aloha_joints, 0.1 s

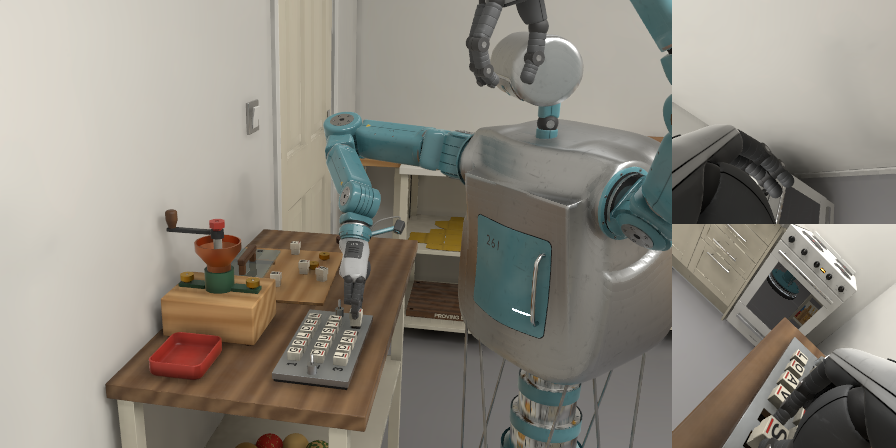R joints 109 66 -120 139 55 -41 36, 375 -167 907, 0 0 -100, 64 77 0, 6, tips 16 32 124, 16 62 125, 6 45 63. L joints 147 41 -74 69 -90 115 -150, 451 300 1406, 0 0 -100, -100 0 0, 45, tips 15 -17 124, 21 -77 125, 4 -77 125. Torso joints 278. Base. Camera 985 899 1471, -45 -84 -30, -89 47 1
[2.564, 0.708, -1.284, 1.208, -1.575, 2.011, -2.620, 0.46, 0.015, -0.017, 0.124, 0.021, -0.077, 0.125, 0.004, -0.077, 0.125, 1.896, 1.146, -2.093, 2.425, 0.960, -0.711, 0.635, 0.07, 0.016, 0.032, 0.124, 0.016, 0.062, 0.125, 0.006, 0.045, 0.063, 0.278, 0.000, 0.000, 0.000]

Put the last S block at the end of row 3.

[2.564, 0.708, -1.284, 1.208, -1.575, 2.011, -2.620, 0.47, 0.015, -0.017, 0.124, 0.021, -0.076, 0.125, 0.004, -0.077, 0.125, 1.887, 1.145, -2.088, 2.432, 0.931, -0.724, 0.661, 0.00, 0.017, 0.044, 0.120, 0.018, 0.050, 0.121, 0.006, 0.045, 0.063, 0.278, 0.000, 0.000, 0.000]
